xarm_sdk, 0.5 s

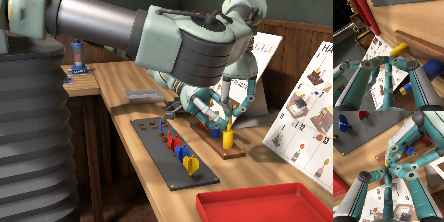R 574 -186 894, -1 10 -99, 92 38 3, 3, tips 0 -9 147, 9 4 146, -9 5 148. L 571 -163 855, 19 -91 -38, -7 37 -93, 0, tips 0 8 146, 8 -2 147, -6 -3 147. Base. Camera 82 -823 1164, 42 85 -32, 89 -45 -1
right.set_servo_cartesian([573.7, -185.9, 893.9, 178.1, -5.5, 112.6])
right.set_gripper_position(19)
right.move_thumb(0.0, -8.8, 147.2)
right.move_index(8.5, 4.4, 146.5)
right.move_middle(-9.3, 4.5, 147.6)
left.set_servo_cartesian([570.8, -163.2, 854.7, -112.1, 0.1, -168.5])
left.set_gripper_position(0)
left.move_thumb(0.0, 8.5, 146.4)
left.move_index(7.8, -2.2, 147.4)
left.move_middle(-5.9, -3.1, 146.5)
base.move(0.0, 0.0, 0.0)

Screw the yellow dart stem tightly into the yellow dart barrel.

right.set_servo_cartesian([573.6, -185.6, 893.2, 178.0, -5.4, 115.1])
right.set_gripper_position(79)
right.move_thumb(0.0, -14.6, 146.1)
right.move_index(13.2, 6.5, 146.5)
right.move_middle(-13.7, 7.1, 146.5)
left.set_servo_cartesian([569.7, -166.1, 854.0, -112.1, 0.0, -168.6])
left.set_gripper_position(3)
left.move_thumb(0.0, 4.7, 145.0)
left.move_index(1.3, 0.0, 144.4)
left.move_middle(-0.9, -2.1, 144.4)
base.move(0.0, 0.1, 0.0)
